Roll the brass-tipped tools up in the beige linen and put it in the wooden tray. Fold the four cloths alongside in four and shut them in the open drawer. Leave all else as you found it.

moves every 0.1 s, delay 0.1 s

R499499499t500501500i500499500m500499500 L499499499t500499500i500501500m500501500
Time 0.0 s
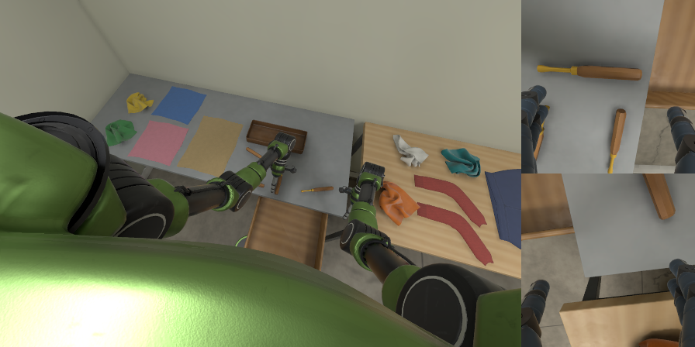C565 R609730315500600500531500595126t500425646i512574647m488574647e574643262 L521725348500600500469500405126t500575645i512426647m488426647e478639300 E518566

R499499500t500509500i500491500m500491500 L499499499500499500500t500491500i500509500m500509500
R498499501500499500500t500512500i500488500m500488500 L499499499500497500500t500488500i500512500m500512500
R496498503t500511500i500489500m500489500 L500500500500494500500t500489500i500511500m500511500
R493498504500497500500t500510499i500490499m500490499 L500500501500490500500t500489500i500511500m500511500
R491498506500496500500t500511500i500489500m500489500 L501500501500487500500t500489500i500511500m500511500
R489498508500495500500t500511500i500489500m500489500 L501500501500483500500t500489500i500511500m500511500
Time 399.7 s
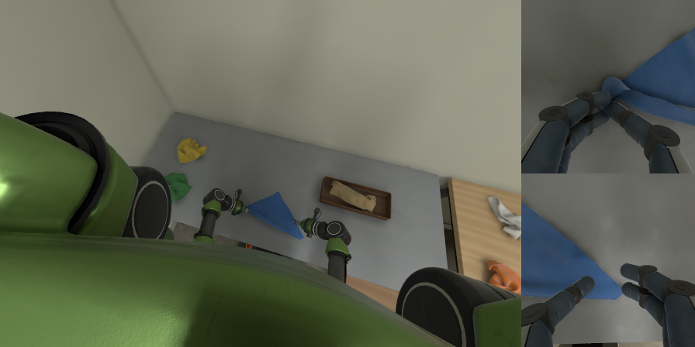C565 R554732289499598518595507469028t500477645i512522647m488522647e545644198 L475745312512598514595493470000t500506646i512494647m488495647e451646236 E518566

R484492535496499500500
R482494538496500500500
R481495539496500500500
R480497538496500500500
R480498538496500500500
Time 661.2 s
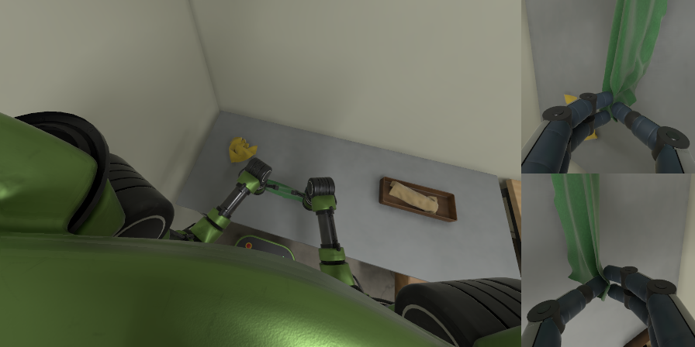C565 R556708321515585550526447581000t500490644i512504646m488505646e557650221 L503707337516585551475553419000t500512645i512497647m488496647e445650256 E518566

hold
hold
hold
hold
hold
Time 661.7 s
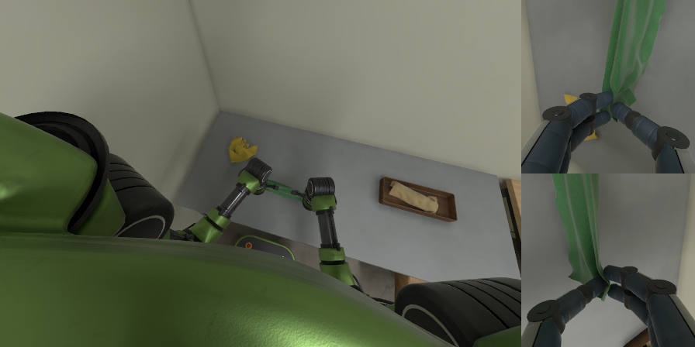C565 R556708321515585550526447581000t500490644i512504646m488505646e557650221 L503707337516585551475553419000t500512645i512497647m488496647e445650256 E518566

hold
B499498500
B496490500
B493479500
B489468500
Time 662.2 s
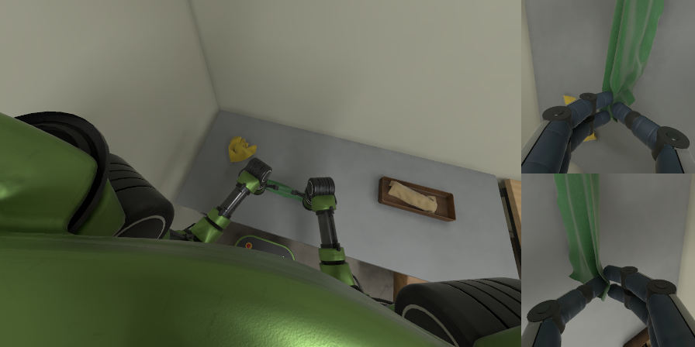C565 R557707320516585550525448581000t500490644i512504646m488505646e559650219 L504708336516585550475553419000t500512645i512497647m488496647e447650254 E518566

B485459500
B482451500
B480445500
B478441501
B478439501
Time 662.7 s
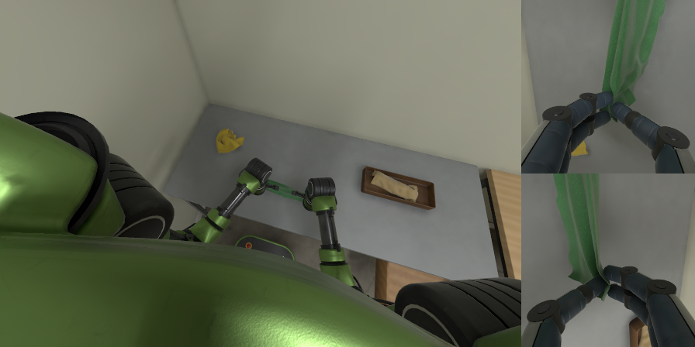C565 R556708321515585550526447581000t500490644i512504646m488505646e554650223 L503707337516585551475553419000t500512645i512497647m488496647e442650258 E518566

B478439500
L500500500 B478441500
B480445500
B482450500
B485457500
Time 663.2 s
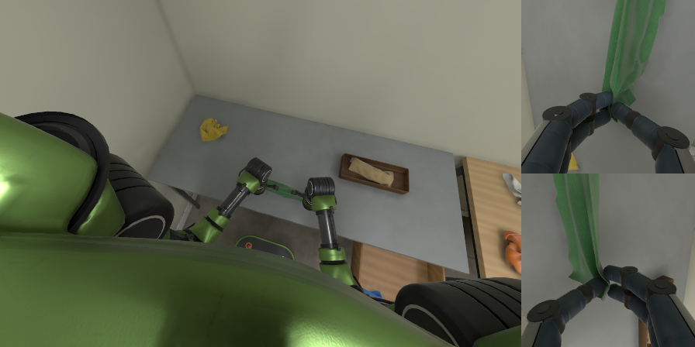C565 R556708321515585550526447581000t500490644i512504646m488505646e554650223 L503707338515585551475553419000t500512645i512497647m488496647e442650259 E518566

B488466500
B491477500
B495488500
hold
hold
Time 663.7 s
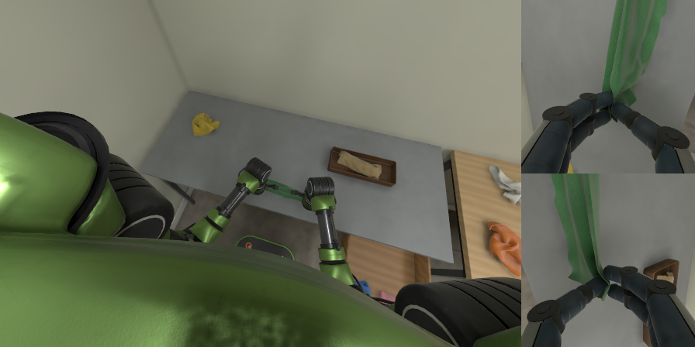C565 R555708322515585550526447581000t500490644i512504646m488505646e556650222 L502707338515585551475553419000t500512645i512497647m488496647e443650257 E518566

hold
hold
hold
hold
hold
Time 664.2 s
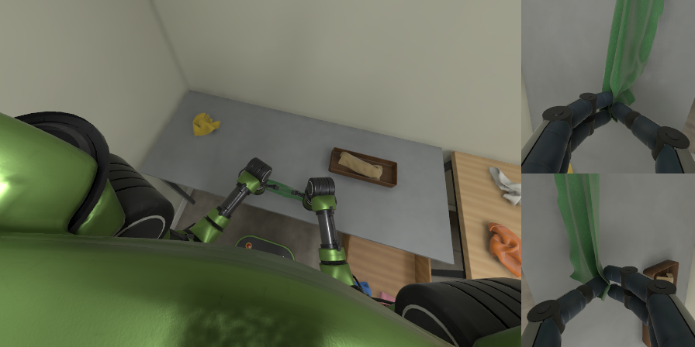C565 R556708321515585550526447581000t500490644i512504646m488505646e557650221 L503707337516585551475553419000t500512645i512497647m488496647e445650256 E518566

hold
hold
hold
hold
hold
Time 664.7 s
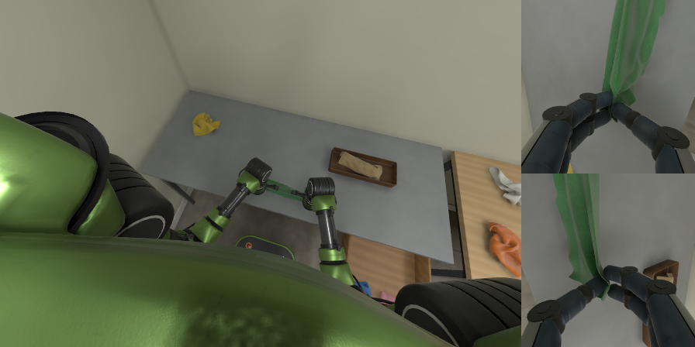C565 R556708321515585550526447581000t500490644i512504646m488505646e557650221 L503708337516585551475553419000t500512645i512497647m488496647e445650256 E518566

hold
hold
hold
hold
hold
R499499497 L499499497
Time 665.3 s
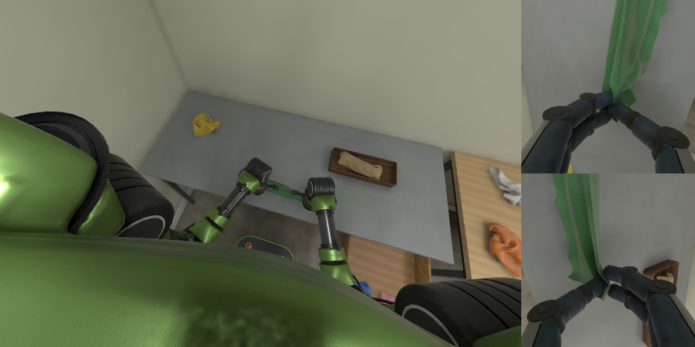C565 R556708321515585550526447581000t500490644i512504646m488505646e557650221 L503707337516585551475553419000t500512645i512497647m488496647e445650256 E518566

R498499495 L498499494
R497499489 L497499489
R495499485 L496499485
R494499480 L495499481
R493499477 L493499478
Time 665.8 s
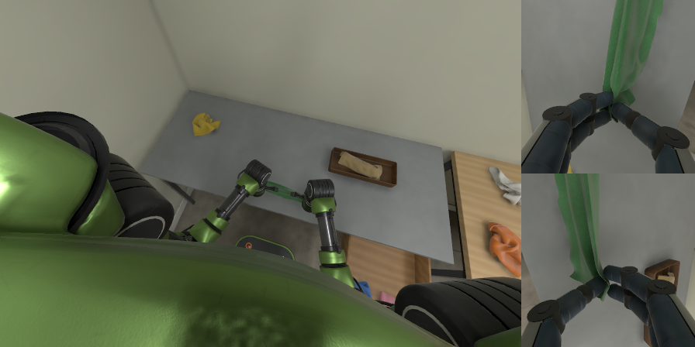C565 R555707318515585550526447581000t500490644i512504646m488505646e557650218 L502707335516585551475553419000t500512645i512497647m488496647e443650254 E518566

R492499476 L493499476
R492500475 L493500475
R492500475 L493500475
R492499475 L492500475
R492499475 L492499475
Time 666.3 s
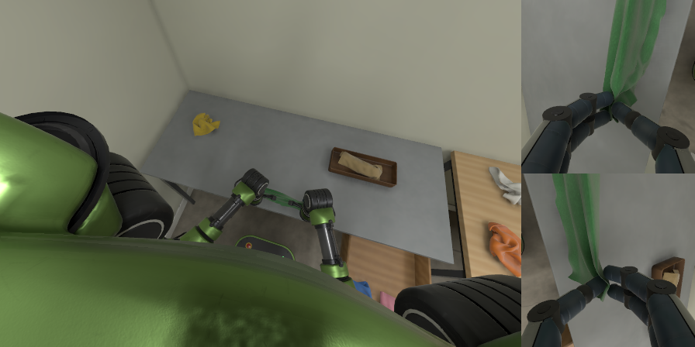C565 R552707308516585550526447581000t500490644i512504646m488505646e560648208 L499707324515585551475553419000t500512645i512497647m488496647e435648248 E518566

R492500476501500500500 L492500475
R493502476 L493501476
R493504476 L493504477
R493508477 L493508478
R494512480 L494512479
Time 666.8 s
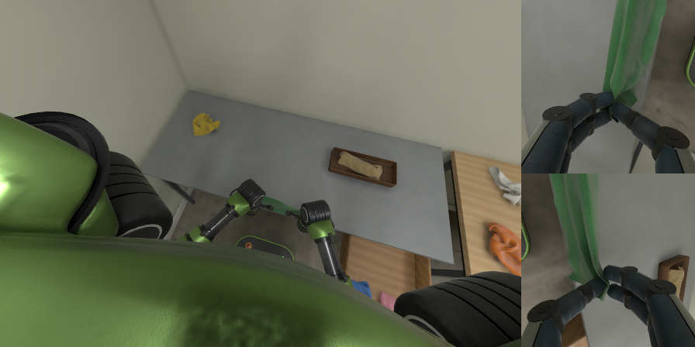C565 R549708299516585551526447581000t500490644i512504646m488505646e563646201 L497708316515585551475553419000t500512645i512497647m488496647e429645244 E518566

R495516483 L495516483
R496519487499500500500 L496520486
R497522491498500501500 L497522491498500500500
R499524494496500501500 L498524495497500501500
R499524497496500501500 L499524498496500501500
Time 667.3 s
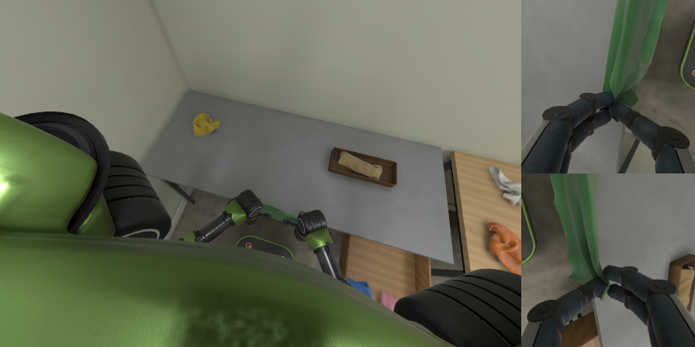C565 R547716292515585550526448581000t500490644i512504646m488505646e566644198 L495716309515585550475552419000t500512645i512497647m488496647e424644243 E518566

R500524498495500501500 L499524499495500501500
R500525499495500502500 L500524499494501502500
R500524501494500502500 L500524500494500502500
R501523504493500503500 L501523504493500502500
R503521509492500503500 L502522509492500502500
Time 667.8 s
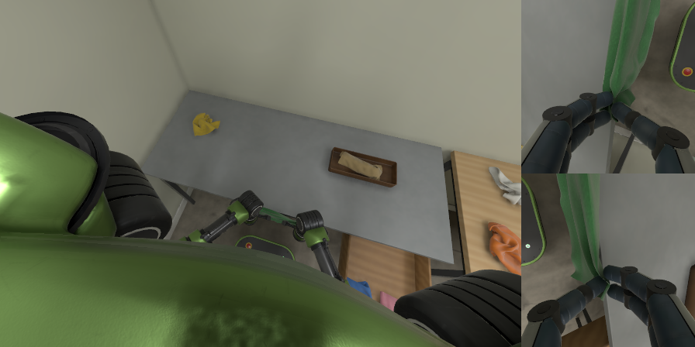C565 R547726292514589543527455585000t500490644i512504646m488505646e563646203 L494726308513589543473545415000t500512645i512497647m488496646e429646245 E518566

R504519514491500503500 L504519514491500503500
R506516518490500503500 L505516517490500503500
R507513520490500503500 L506513520490500503500
R507510522490500503500 L507510522490500503500
R507508523491500502500 L507508523491500503500
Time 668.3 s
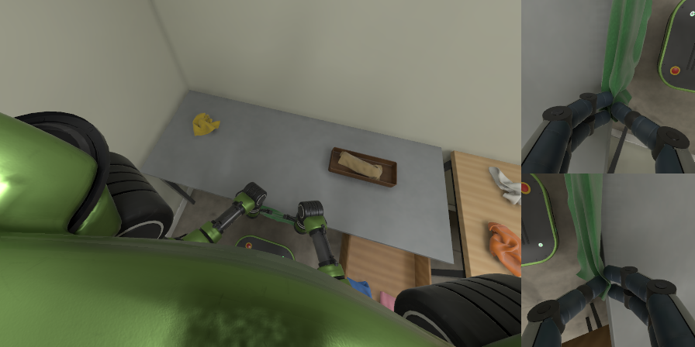C565 R548733297510594533529466590000t500490644i512504646m488505646e559649213 L496733313510594533472534410000t500512645i512497647m488496646e439649251 E518566

R507506523492500502500 L507505524492500503500
R507504523492500502500 L507504524492500503500
R507503524492500502500 L507503524493500503500
R507502524493500502500 L508503524493500502500
R508502524493500502500 L507502524493500502500
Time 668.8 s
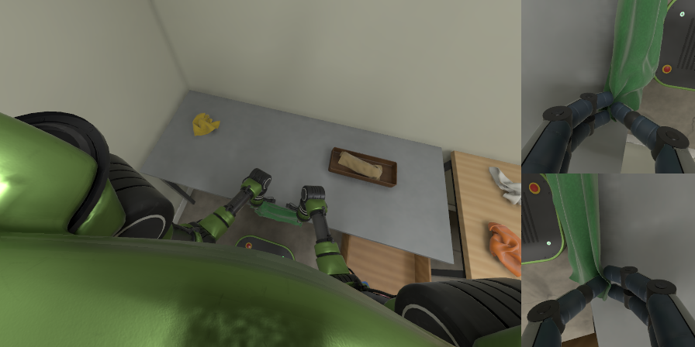C565 R551736307506598521529478593000t500490644i512504646m488505646e556651229 L499736323506598521471522407000t500512645i512497647m488496646e450651263 E518566

R508502523493500502500 L507502524493500502500
R508502523493500502500 L507502523493500502500
R507502524494500502500 L508502523494500502500
R507502524494500502500 L507501524494500502500
R507502524494500502500 L507501524494500502500
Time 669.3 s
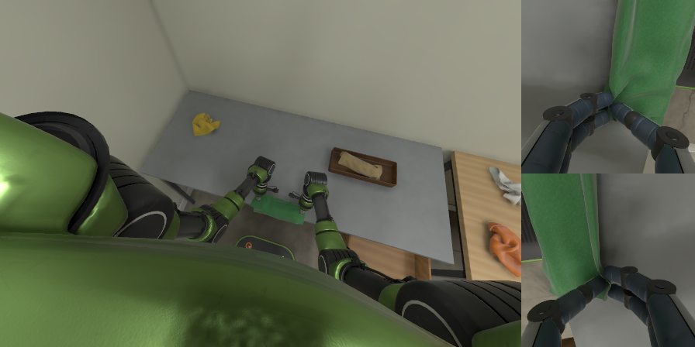C565 R554738316503599511530489595000t500490644i512504646m488505646e557649246 L502737333504599511470511405000t500512645i512497647m488496646e460649277 E518566

R508502524494500502500 L507501524494500502500
R508501524495500501500 L507502524495500502500
R507501524496500501500 L507502524496500502500
R507502523496500501500 L507502523496500502500
R507502523496500501500 L508502523496500501500
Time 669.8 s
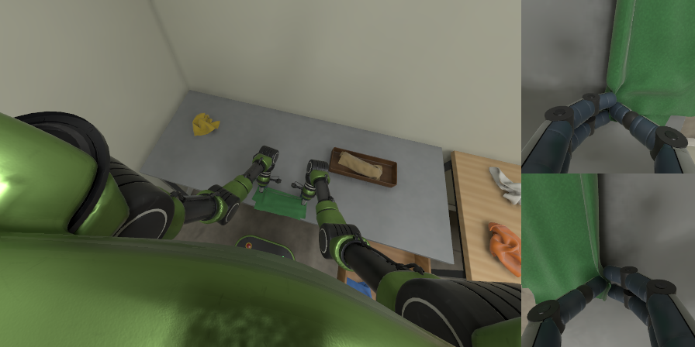C565 R557739326501600503530497595000t500490644i512503646m488505646e558644264 L505739343501600502470502405000t500510644i512500645m488497646e469645292 E518566

R507502521496500501500 L507501521497500501500
R506501519497500501500 L506501519497500501500
R504500514 L504500514
R503499509499500500500 L502499509
hold
